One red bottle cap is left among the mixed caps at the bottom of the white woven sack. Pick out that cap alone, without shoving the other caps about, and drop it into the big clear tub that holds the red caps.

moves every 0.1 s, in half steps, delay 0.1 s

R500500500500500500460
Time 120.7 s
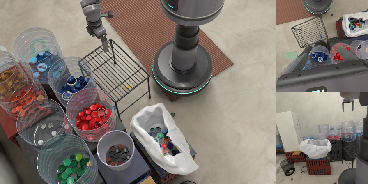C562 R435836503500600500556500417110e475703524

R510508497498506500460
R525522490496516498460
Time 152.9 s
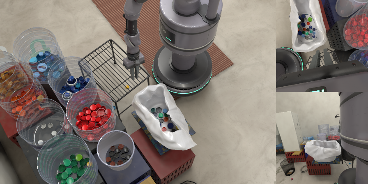C562 R480904490501596473413488451014e487759514

R579580559503508488500
R572584556501508490500
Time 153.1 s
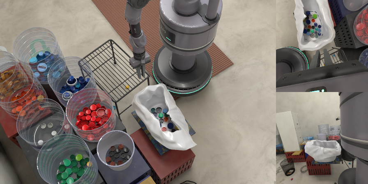C562 R489913497505597474412492454014e484767512

R560586551499508490500
R551590544497510490500
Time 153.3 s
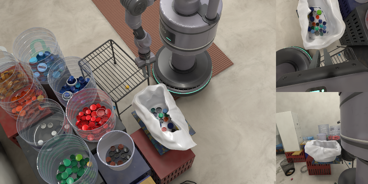C562 R496923503508596474410495457014e480778512

R539594535493512491500
R534596531491512493500
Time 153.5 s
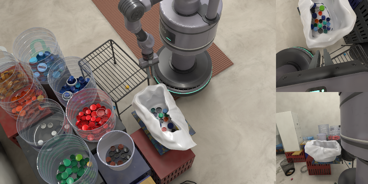C562 R501933507510595471408498461014e476792515

R530598527489510493500
R528596520489508493500
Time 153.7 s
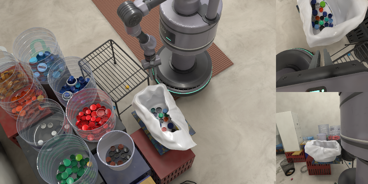C562 R504945510511593466406499465014e474806520

R527588508490506495500
R526580496492504495500
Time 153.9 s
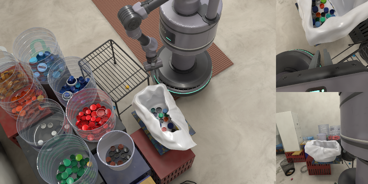C562 R508955511513592462406500467014e475818524

R525574488492502497500
R523568486492502499500
